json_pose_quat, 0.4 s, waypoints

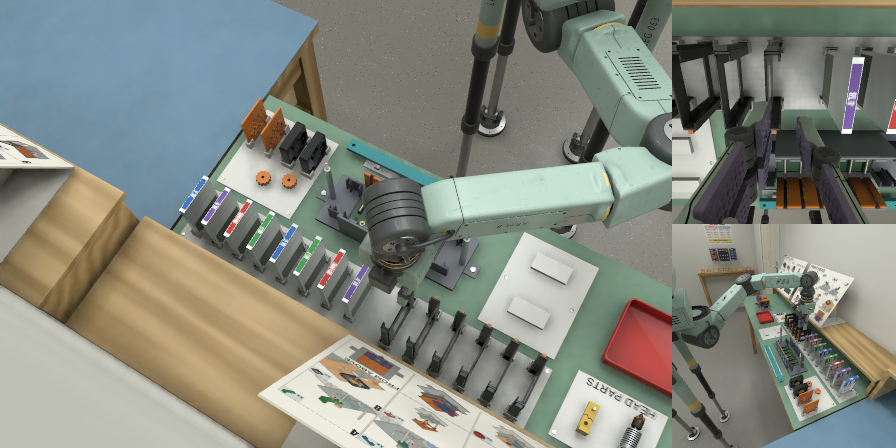R 721 -93 133, -1 0 -100, -15 -99 0, 21. Base. Camera 1029 35 1146, -33 -22 -92, -39 92 -9
{"arm": {"position": [0.721, -0.093, 0.133], "rotation": [0.002, 0.997, -0.073, -0.003], "gripper": 0.021}, "base": [0.000, 0.000, 0.000]}

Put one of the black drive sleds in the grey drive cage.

{"arm": {"position": [0.743, -0.080, 0.114], "rotation": [-0.002, 0.997, -0.073, 0.001], "gripper": 0.018}}
